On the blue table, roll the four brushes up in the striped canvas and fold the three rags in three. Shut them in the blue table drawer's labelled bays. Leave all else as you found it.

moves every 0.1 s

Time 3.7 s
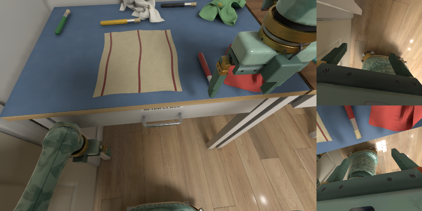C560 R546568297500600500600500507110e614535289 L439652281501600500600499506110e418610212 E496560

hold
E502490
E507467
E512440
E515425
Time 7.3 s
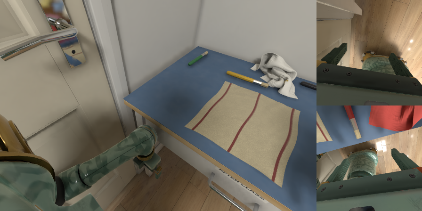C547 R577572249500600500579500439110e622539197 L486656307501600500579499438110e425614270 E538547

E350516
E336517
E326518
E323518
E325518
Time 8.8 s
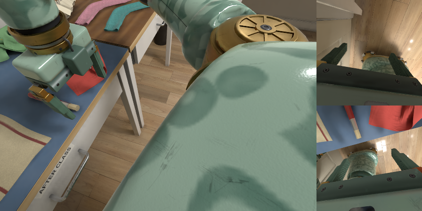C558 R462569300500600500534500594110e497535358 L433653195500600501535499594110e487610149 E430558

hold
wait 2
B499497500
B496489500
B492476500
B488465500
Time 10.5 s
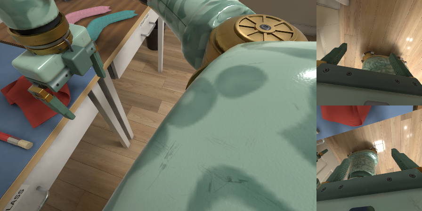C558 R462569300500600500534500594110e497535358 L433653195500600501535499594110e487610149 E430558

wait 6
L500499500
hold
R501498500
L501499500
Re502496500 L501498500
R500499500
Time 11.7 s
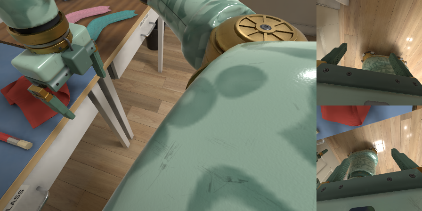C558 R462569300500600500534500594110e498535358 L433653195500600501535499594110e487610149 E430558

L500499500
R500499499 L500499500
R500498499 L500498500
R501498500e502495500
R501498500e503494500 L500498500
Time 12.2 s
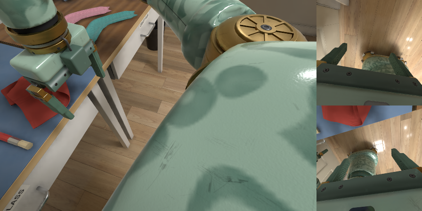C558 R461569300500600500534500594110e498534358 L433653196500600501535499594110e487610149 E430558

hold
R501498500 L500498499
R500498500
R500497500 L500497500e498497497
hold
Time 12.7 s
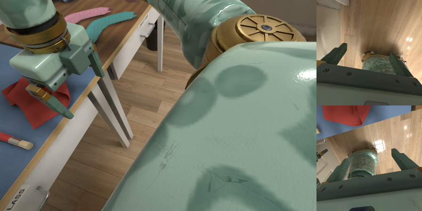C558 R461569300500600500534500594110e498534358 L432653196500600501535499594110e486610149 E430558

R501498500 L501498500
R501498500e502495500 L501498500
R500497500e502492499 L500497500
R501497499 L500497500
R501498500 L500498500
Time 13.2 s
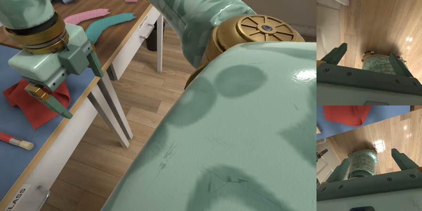C558 R460569301500600500534500594110e497533359 L431653196500600501535499594110e485610149 E430558

R500497500 L500497500
R500496500e501496499 L500496500e500496499
Re502495499 L500497500e500495499
R501497500 L501497500e500496499
R501497500 L501497500e500497499
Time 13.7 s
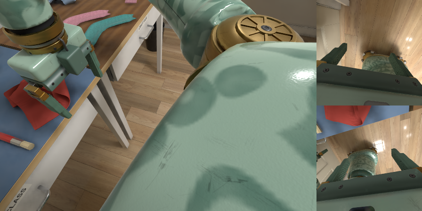C558 R459569301500600500534500594110e497532359 L431653196500600501535499594110e484610149 E430558

R500497500 L500497500e500497499
R501497499 L500497500e500497500
R500497499 L500497500e500497500
R500496500 L500496500e500497499
R501496500 L501496500e500497499
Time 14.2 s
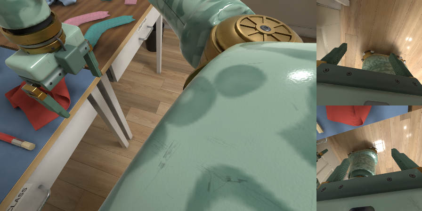C558 R458569301500600500534500594110e497532359 L430653197500600501535499594110e483611149 E430558

R501496500 L501497500e500497499
R500497500e502494500 L500497499e500497500
R500497500e502493500 L500496499e500497500
R501496500e502494499 L500496500e500497500
R501495500e501495499 L500496500e500496500
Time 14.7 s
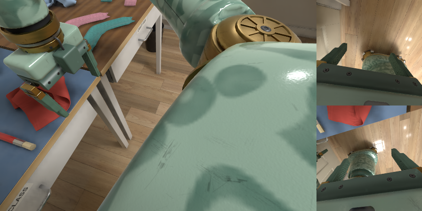C558 R457569302500600500534500594110e497531359 L429653197500600501535499594110e482611149 E430558

R500496500e501496499 L500496500e500496500
R500496499e501496499 L501496500e500496499
R501496499e501495499 L501496500e500496499
R501496500e502495499 L500496500e500496500
R501496500e502495499 L500496500e500496500
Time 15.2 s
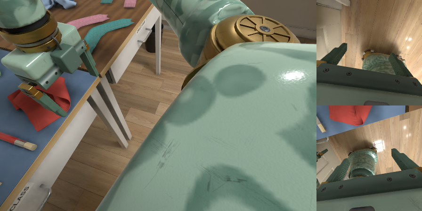C558 R456569302500600500534500594110e497531359 L428653197500600501535499594110e481611149 E430558

R500496500e501495499 L500495500e500496499
R500495500e501495499 L500495500e500496499
R500495500e501495499 L500496500e500496500
R501495500e502494499 L501496500e500496499
R501496499e502494499 L501495500e500496499
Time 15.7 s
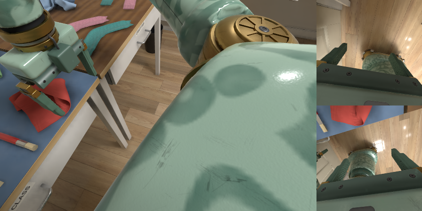C558 R455570303500600500534500594110e496530359 L426654198500600501535499594110e480611150 E430558

R501495499e502495499 L500495499e500496500
R500495500e501495499 L500495499e500496500
R500495500e502495499 L500495500e500496499
R500495500e502494499 L500495500e500495499
R501495500e502494499 L500496500e500495500
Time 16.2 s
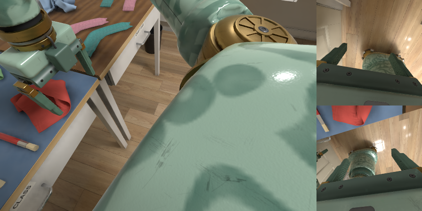C558 R454570303500600500534500594110e496530359 L425653198500600501535499594110e478611150 E430558

R501495500e502494499 L501495500e500495500
R500495500e502495499 L501495500e500495499
R500495499e501494499 L500495500e500495499
R501495499e501494499 L500495500e500495500
R501495500e502494499 L500495500e500495500
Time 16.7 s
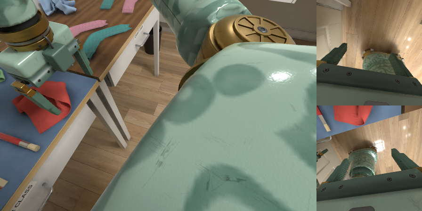C558 R452570303500600500534500594110e495529359 L424654199500600501535499594110e477611150 E430558

R501495500e502494499 L501495500e500495499
R500495500e502494499 L500495499e500495499
R500494500e501494499 L500494499e500495500
R501494500e502494499 L500494500e500495500
R501494499e502494499 L501494500e500495500
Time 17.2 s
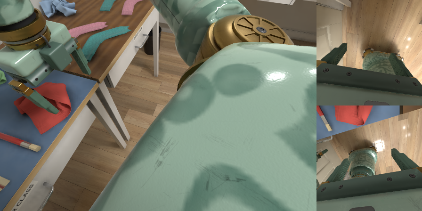C558 R451570304500600500534500594110e495529359 L422654199500600501535499594110e475611151 E430558

R500495500e501494499 L500495500e500495499
R500495500e502494499 L500495500e500495499
R500494500e502494499 L500494500e500494499
R501494500e502494499 L501494500e500494499
R501494500e502494499 L501495500e500495500
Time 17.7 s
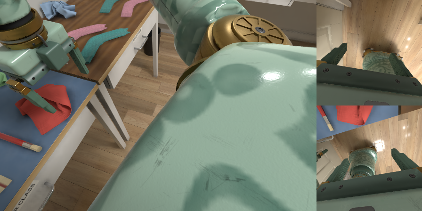C558 R449570305500600500534500594110e494528359 L421654200500600501535499594110e474611151 E430558

R500495500e502494499 L500495500e500495500
R500494499e501493499 L500494500e500494500
R501494499e502493499 L500494500e500494499
R501494500e502494499 L501494500e500494499
R500494500e502494499 L500494500e500495500
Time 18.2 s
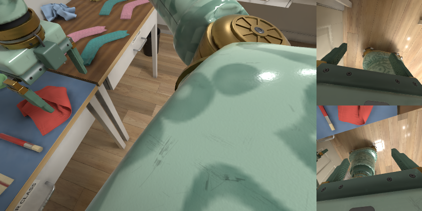C558 R448570305500600500534500594110e494528359 L419654201500600501535499594110e472611151 E430558

R500494500e502493499 L500494500e500495500
R500494500e502493499 L500494500e500494500
R501494500e502494499 L500494500e500494499
R501494500e502494499 L500494500e500494499
R500494500e502494499 L501494500e501494499
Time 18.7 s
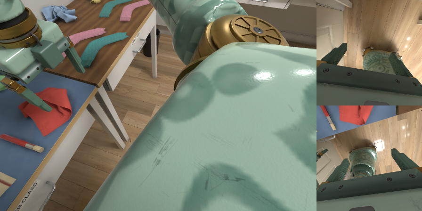C558 R447570306500600500534500594110e493527359 L418654201500600501535499594110e470611152 E430558

R500494499e502493499 L500494500e501494499
R501494499e502493499 L500494499e500494499
R501494500e502493499 L500494499e500494499
R500494500e502493499 L500494500e500494500
R500494500e502494499 L501494500e500494500
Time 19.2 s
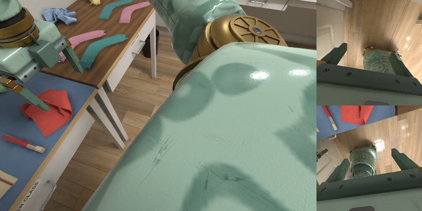C558 R445570306500600500534500594110e493527359 L416655201500600501535499594110e469610152 E430558

R501494500e502494499 L501494500e500494500
R501494500e502493499 L500494500e500494500
R500494500e502493499 L500493500e500494500
R500493499e501493499 L500493500e500494499
R501493499e501493499 L500494500e500494499
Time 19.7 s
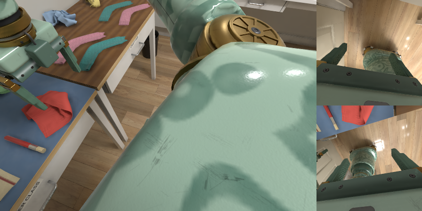C558 R443571307500600500534500594110e492527358 L415654202500600501535499594110e467610153 E430558

R501494500e502493499 L500494500e500494499
R500494500e502494499 L501494500e500494499
R500494500e501494499 L501494500e500494500
R500494500e502493499 L500494500e500494500
R501494500e502493499 L500494500e500493500
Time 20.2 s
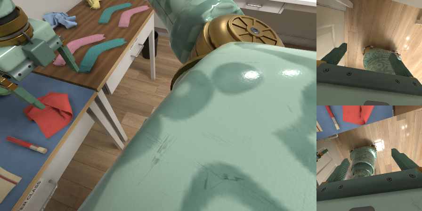C558 R442571307500600500534500594110e491526358 L413655203500600501535499594110e466610153 E430558

R501493500e502493499 L500494500e500493499
R500494499e501493499 L500494500e500494499
R500494499e501493499 L500494500e500494499
R500493500e502494499 L500493499e501494499
R501493500e502494499 L501493499e501494499
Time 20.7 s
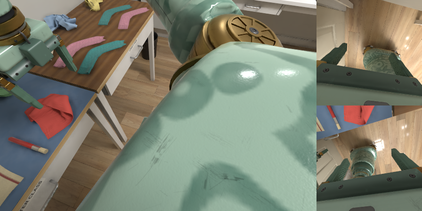C558 R441571308500600500534500594110e491526358 L412655203500600501535499594110e464610153 E430558

R501494500e502493499 L501494500e500494500
R500494500e502493499 L500494500e500494500
R500494500e501493499 L500494500e500494500
R501494500e501494499 L500494500e500494499
R501494500e502494499 L500494500e500493499
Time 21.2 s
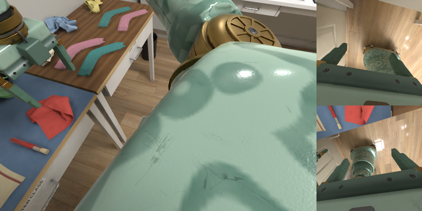C558 R439571308500600500534500594110e490525358 L411655204500600501535499594110e463610154 E430558

R500494500e501493499 L500494500e500493499
R500494500e501493499 L501494500e500494499
R500494499e501493499 L501494500e500494499
R500494499e501493499 L500494500e501494500
R501494500e502494499 L500494500e500494500
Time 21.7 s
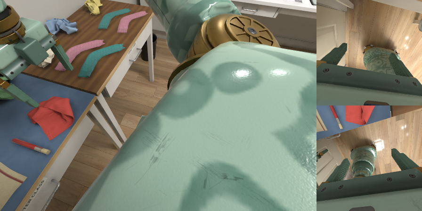C558 R438571309500600500534500594110e489525358 L409655204500600501535499594110e461610154 E430558

R501494500e502494499 L501494500e500494499
R501494500e502494499 L501494500e500494499
R500494500e501494499 L500494499e500494500
R500494500e501494499 L500494499e500494500
R500494500e501493499 L500494500e500494500
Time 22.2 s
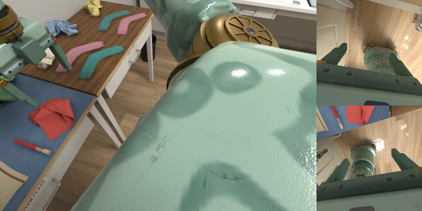C558 R437571309500600500534500594110e489524358 L408655204500600501535499594110e460609154 E430558

R501494500e501493499 L500494500e500494499
R501494499e501494499 L500494500e500494499
R501494499e501494499 L501494500e500494499
R500494500e501494499 L501494500e500494500
R500494500e501494499 L500494500e500494500
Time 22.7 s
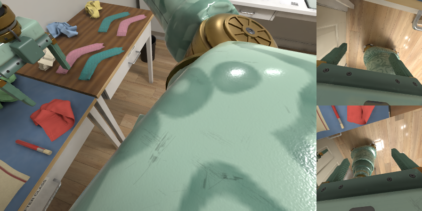C558 R436571310500600500534500594110e488524358 L407655205500600501535499594110e459609154 E430558

R500494500e501494499 L500494500e500494500
R501495500e501494499 L500495500e500494499
R501495500e501494499 L500495500e500494499
R500494499e501494499 L500494500e500494499
R500494499e501494499 L501494500e500495499
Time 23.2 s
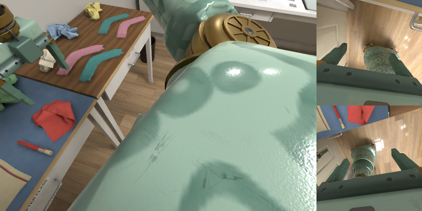C558 R435571310500600500534500594110e488523358 L406655205500600501535499594110e458608155 E430558

R501494500e501494499 L501494500e501495500
R501494500e502494499 L500494500e501495500
R500495500e501494499 L500495500e500494500
R500495500e501494499 L500495500e500494499
R500495500e501494499 L500495500e500494499
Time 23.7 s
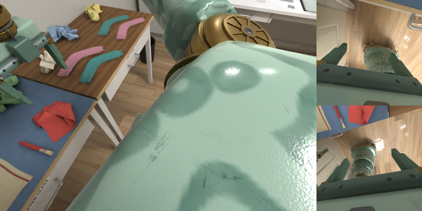C558 R433571310500600500534500594110e487523357 L405655206500600501535499594110e457608155 E430558

R501495500e501495499 L500495500e500495499
R501495500e501495499 L500495500e500495499
R500494500e501495499 L501494500e500495499
R500494500e501494499 L501494500e500495499
R500495500e501495499 L500495499e500495500
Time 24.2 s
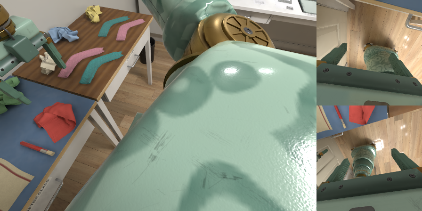C558 R432571311500600500534500594110e487523357 L404655206500600501535499594110e455608155 E430558

R500495500e501495499 L500495499e500495500
R501495500e501495499 L500495500e500495500
R501495500e501495499 L500495500e500495500
R501495500e501495499 L500495500e500495499
R500495499e501495499 L500495500e500495499
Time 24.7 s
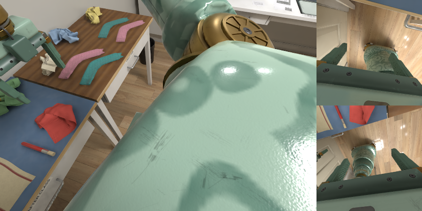C558 R432571311500600500534500594110e486523357 L403655206500600501535499594110e454608155 E430558

R500495499e501495499 L500496500e500495499
R500495500e501495499 L500495500e500495499
R501496500e501495499 L501495500e500495499
R501496500e501495499 L501495500e500496499
R501495500e501495499 L500496500e500496500
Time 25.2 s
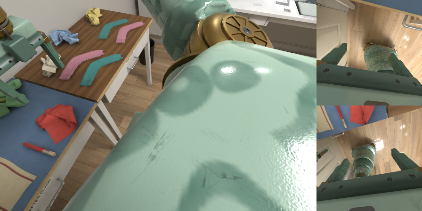C558 R431572311500600500534500594110e486522357 L402655207500600501535499594110e454608155 E430558

R500495500e501496499 L500496500e500496500
R500496500e501496499 L500496500e500495500
R500496500e501496499 L500496500e500495499
R501496499e501495499 L500496500e500496499
R501496499 L501496499e500496499
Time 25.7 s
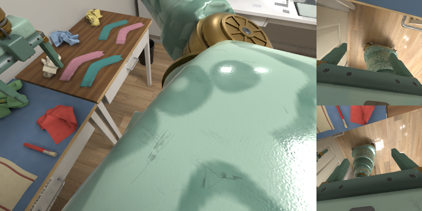C558 R430572312500600500534500594110e485522357 L401655207500600501535499594110e453607156 E430558

R500496500 L501496499e500496499
R500496500 L500496500e500496500
R501496500 L500496500e500496500
R500496500 L500496500e500496499
R500496500 L501496500e500496499
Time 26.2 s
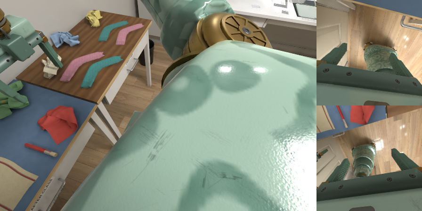C558 R429572312500600500534500594110e485522357 L401655207500600501535499594110e452607155 E430558

R501496499 L500496500e500497499
R501496499 L500496500e500497499
R500497500 L500497500e500496499
R500497500 L500497500e500496499
R501497500 L500497499e500497499
